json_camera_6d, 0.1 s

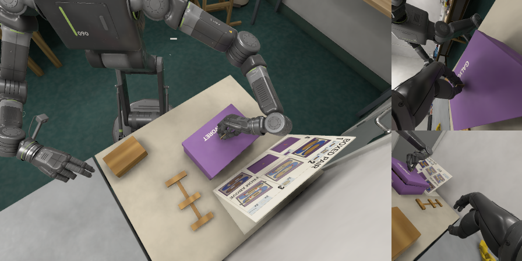R -359 130 704, 52 54 66, 76 4 -64, 46, tips 15 16 124, 24 78 125, 6 78 126, -10 40 66, -21 39 59. L 109 19 840, -45 61 65, 67 72 -20, 0, tips 14 -40 124, 23 -53 126, 6 -54 125, -10 -42 56, -22 -41 51. Base. Camera 902, 1 -42 -91
{"right": {"position": [-0.359, 0.130, 0.704], "rotation": [0.376, -0.839, 0.393, 0.765, 0.041, -0.643], "gripper": 0.046, "thumb": [0.015, 0.016, 0.124], "index": [0.024, 0.078, 0.125], "middle": [0.006, 0.078, 0.126], "ring": [-0.010, 0.040, 0.066], "little": [-0.021, 0.039, 0.059]}, "left": {"position": [0.109, 0.019, 0.840], "rotation": [0.591, -0.344, 0.729, 0.666, 0.718, -0.202], "gripper": 0.000, "thumb": [0.014, -0.040, 0.124], "index": [0.023, -0.053, 0.126], "middle": [0.006, -0.054, 0.125], "ring": [-0.010, -0.042, 0.056], "little": [-0.022, -0.041, 0.051]}, "base": [0.000, 0.000, 0.000]}

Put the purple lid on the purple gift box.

{"right": {"position": [-0.359, 0.130, 0.704], "rotation": [0.375, -0.839, 0.393, 0.764, 0.040, -0.644], "gripper": 0.047, "thumb": [0.015, 0.016, 0.124], "index": [0.024, 0.078, 0.125], "middle": [0.006, 0.077, 0.125], "ring": [-0.010, 0.040, 0.066], "little": [-0.022, 0.039, 0.059]}, "left": {"position": [0.109, 0.021, 0.845], "rotation": [0.592, -0.351, 0.725, 0.666, 0.720, -0.196], "gripper": 0.000, "thumb": [0.018, -0.063, 0.115], "index": [0.020, -0.040, 0.121], "middle": [0.006, -0.045, 0.120], "ring": [-0.010, -0.042, 0.056], "little": [-0.021, -0.041, 0.052]}, "base": [0.000, 0.000, 0.000]}
